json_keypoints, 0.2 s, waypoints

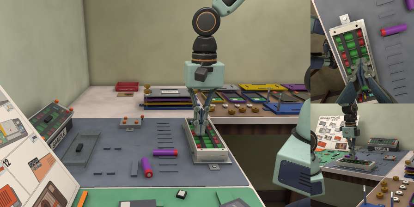R 304 149 878, 0 0 -100, 75 66 0, 0. Base. Camera -9 705 1146, 62 -72 -30, -76 -65 0
{"arm": {"points": [303.9, 149.0, 997.9, 296.5, 142.2, 877.9, 311.6, 155.3, 877.9]}, "base": [0.0, 0.0, 0.000]}

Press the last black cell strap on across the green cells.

{"arm": {"points": [305.8, 146.9, 997.9, 298.4, 140.1, 877.9, 313.5, 153.2, 877.9]}, "base": [-0.1, 0.1, 0.000]}
